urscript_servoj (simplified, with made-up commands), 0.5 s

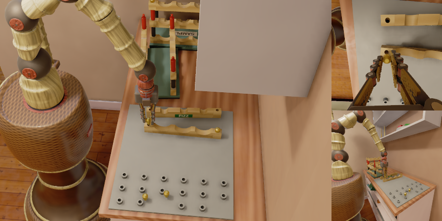R joints -4 3 42 107 0 28 82, 463 35 100, 0 0 -100, 98 21 0, 20. Torso joints 237. Base. Camera 780 -1079 1484, -14 64 -76, 98 21 -1
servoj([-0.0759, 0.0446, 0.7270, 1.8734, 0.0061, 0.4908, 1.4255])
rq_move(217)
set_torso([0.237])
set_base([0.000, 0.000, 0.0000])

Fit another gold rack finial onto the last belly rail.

servoj([-0.0763, 0.0418, 0.7325, 1.8781, 0.0067, 0.4761, 1.4252])
rq_move(255)
